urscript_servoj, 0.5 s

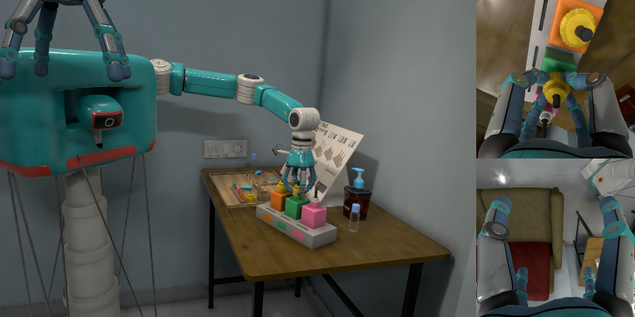R joints 110 63 -83 71 -68 106 123, 512 -319 1216, 0 0 -100, 0 100 0, 126, tips 0 -73 123, 72 0 123, 0 72 123, -72 0 123. L joints 70 56 -75 73 -91 77 159, 544 351 877, 0 -1 -100, -63 78 -1, 27, tips 0 20 122, 19 0 122, 0 -20 123, -21 0 122. Torso joints 460. Base. Camera 895 -562 1222, -51 82 -26, 84 53 3
servoj([1.9258, 1.1076, -1.4407, 1.2416, -1.1853, 1.8444, 2.1459]) # right
rq_move(0) # right
set_thumb([0.000, -0.073, 0.123]) # right
set_index([0.072, 0.000, 0.123]) # right
set_middle([0.000, 0.072, 0.123]) # right
set_ring([-0.072, 0.000, 0.123]) # right
servoj([1.2143, 0.9857, -1.3149, 1.2806, -1.5798, 1.3382, 2.7793]) # left
rq_move(201) # left
set_thumb([0.000, 0.020, 0.122]) # left
set_index([0.019, 0.000, 0.122]) # left
set_middle([0.000, -0.020, 0.123]) # left
set_ring([-0.021, 0.000, 0.122]) # left
set_torso([0.460])
set_base([0.000, 0.000, 0.0000])

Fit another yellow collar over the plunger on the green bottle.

servoj([1.9257, 1.1021, -1.4416, 1.2338, -1.1863, 1.8456, 2.1433]) # right
servoj([1.2034, 0.9735, -1.3182, 1.2607, -1.5851, 1.3287, 2.3257]) # left
rq_move(231) # left
set_thumb([0.000, -0.005, 0.106]) # left
set_index([-0.015, 0.000, 0.098]) # left
set_middle([-0.001, 0.016, 0.096]) # left
set_ring([0.013, 0.000, 0.099]) # left
set_base([0.000, 0.000, 0.0002])
